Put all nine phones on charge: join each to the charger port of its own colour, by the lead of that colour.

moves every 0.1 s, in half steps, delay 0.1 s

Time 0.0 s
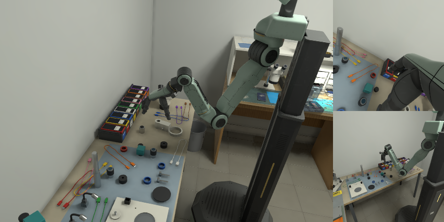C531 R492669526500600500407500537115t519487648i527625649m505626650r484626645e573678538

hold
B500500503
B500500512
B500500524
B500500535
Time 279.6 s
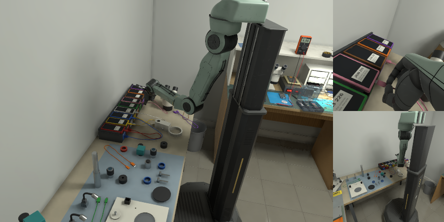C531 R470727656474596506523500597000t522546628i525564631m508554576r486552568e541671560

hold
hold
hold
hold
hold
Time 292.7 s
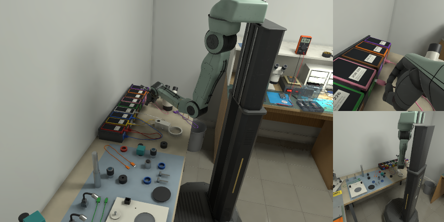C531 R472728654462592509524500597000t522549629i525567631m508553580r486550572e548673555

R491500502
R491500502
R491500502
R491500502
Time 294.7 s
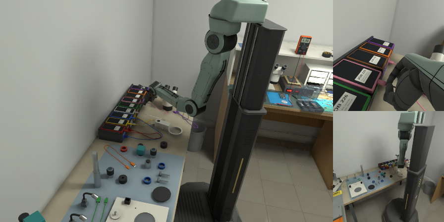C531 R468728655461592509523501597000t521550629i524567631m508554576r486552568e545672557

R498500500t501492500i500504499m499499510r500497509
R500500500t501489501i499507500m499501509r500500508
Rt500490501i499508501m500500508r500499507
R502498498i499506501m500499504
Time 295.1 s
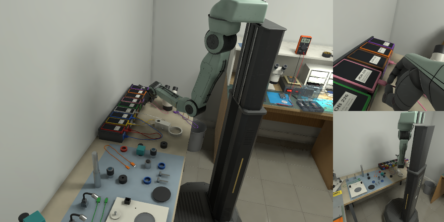C531 R468728655461592509522500597002t522541629i524572630m508554586r487550577e546672556

R505486497t500499500i500501500m500499503
R511470496
R524462487500496500500
R531462472500488500500i500499500
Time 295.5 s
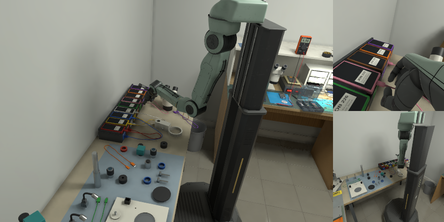C531 R470723654461592509522500598006t522539629i524575631m508552590r487549580e548673554

R517478442500470500500
R497496415500454500500
R485506404500446500500
R481506403500444500500
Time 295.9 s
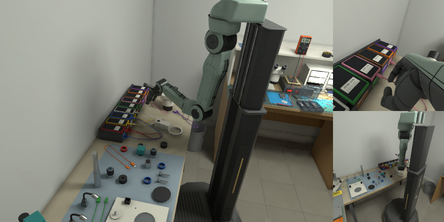C531 R472719640460592499497500600005t522539629i524574631m508552590r487549580e557675544

R481506401498444500500
R481504401498444500500
R481504401498442500500
R481506401498444500500
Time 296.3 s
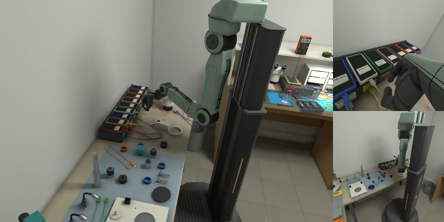C531 R469720618466592483456500590005t522539629i524574631m508552590r487549580e563675538

R479506401498444502500
R480506399498444502500
R479504401498444502500
R479506401498444500500
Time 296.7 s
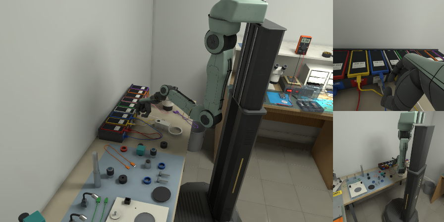C531 R465721595476592471423500564005t522539629i524574631m508552590r487549580e565675535

R480506399498444500500
R480506399498444502500
R480504399498444502500
R478504399498444500500
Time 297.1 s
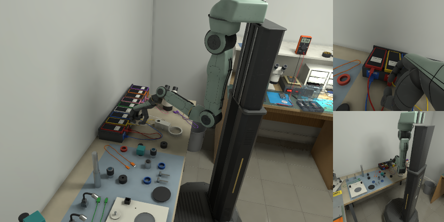C531 R461723573490593464404500527005t522539629i524574631m508552590r487549580e564675537

R478506399498444500500
R480506399498444500500
R478504397498444500500
R478504397498444500500
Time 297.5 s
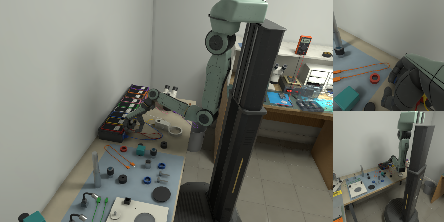C531 R458723551507593463401501485005t522539629i524574631m508552590r487549580e558675541

R478504397498444502500
R478506397498446502500
R481508395498446500500
R480512397498450500500
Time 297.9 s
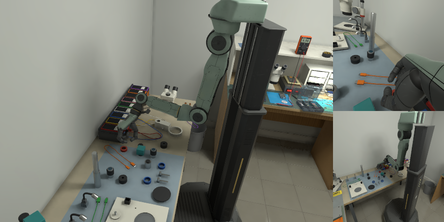C531 R454725528521593469416501446005t522539629i524574631m508552590r487549580e546674544

R483532412498466500500
R489550432498482500500
R494548455
R496534472
